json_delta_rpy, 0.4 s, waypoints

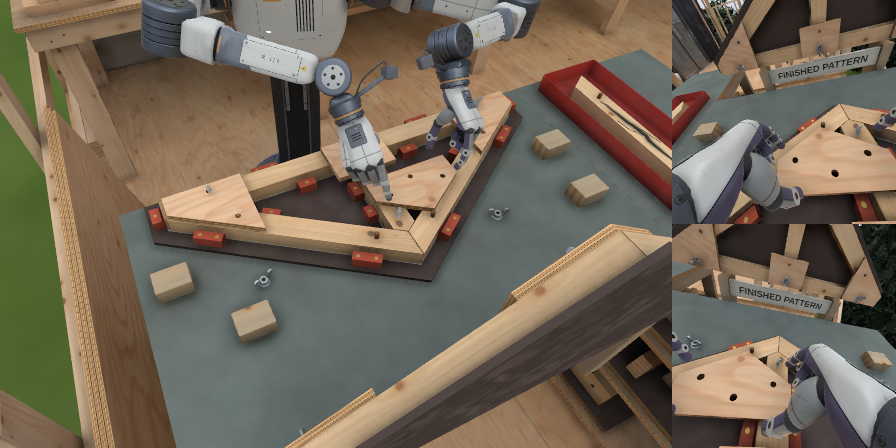R 595 170 91, -2 39 -92, 100 6 0, 59, tips 15 -3 125, 14 98 125, 6 44 74, -10 40 66, -21 39 59. L 543 312 91, 24 -31 -92, -80 -61 0, 42, tips 15 -8 124, 15 -85 125, 6 -44 75, -10 -40 67, -21 -39 60. Camera 1254 7 817, -60 6 -80, 9 100 1

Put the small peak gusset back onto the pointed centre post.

{"right": {"position": {"x": -0.1, "y": 0.1, "z": -5.9}, "rotation": {"roll": 0.1, "pitch": -0.1, "yaw": 0.2}, "grip": 0.61, "thumb": {"thumb_x": 0.0, "thumb_y": -0.8, "thumb_z": 0.0}, "index": {"index_x": 0.0, "index_y": 0.2, "index_z": 0.0}, "middle": {"middle_x": 0.0, "middle_y": 0.2, "middle_z": -0.6}, "ring": {"ring_x": -0.1, "ring_y": 0.0, "ring_z": -0.1}, "little": {"little_x": 0.3, "little_y": 0.0, "little_z": -0.3}}, "left": {"position": {"x": 0.9, "y": -0.6, "z": -5.5}, "rotation": {"roll": 0.1, "pitch": 0.1, "yaw": 0.0}, "grip": 0.55, "thumb": {"thumb_x": 0.0, "thumb_y": 11.0, "thumb_z": 0.0}, "index": {"index_x": 0.0, "index_y": -12.0, "index_z": 0.0}, "middle": {"middle_x": 0.0, "middle_y": 0.0, "middle_z": 0.1}, "ring": {"ring_x": -0.1, "ring_y": 0.0, "ring_z": -0.6}, "little": {"little_x": 0.2, "little_y": -0.3, "little_z": -0.7}}}
